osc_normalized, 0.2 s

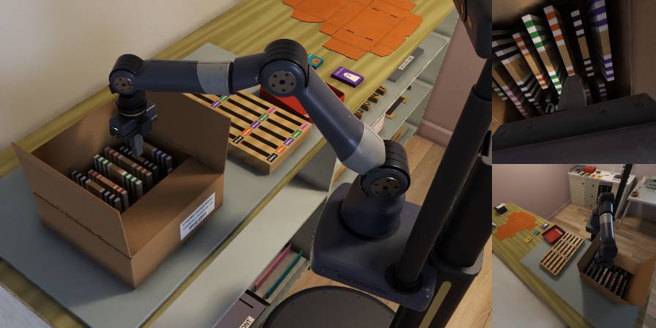R 634 160 172, -1 0 -100, -25 -97 1, 0. Base. Camera 66 1012 1121, 23 -68 -70, -93 -37 6

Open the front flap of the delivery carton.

[-0.099, -0.011, -0.028, 0.062, 0.206, -0.001, 1.00, 0.000, 0.000, 0.000]
